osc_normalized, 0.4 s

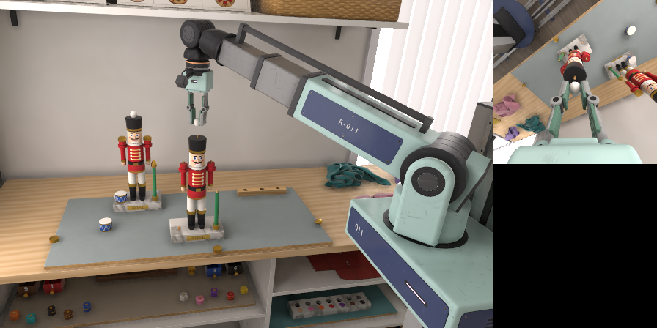R 458 -478 386, 0 0 -100, 87 -50 0, 20. Base. Camera 585 594 705, -23 -89 -38, -97 23 6

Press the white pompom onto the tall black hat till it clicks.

[-0.004, -0.010, -0.160, -0.008, 0.005, -0.004, 0.99, 0.000, 0.000, 0.000]
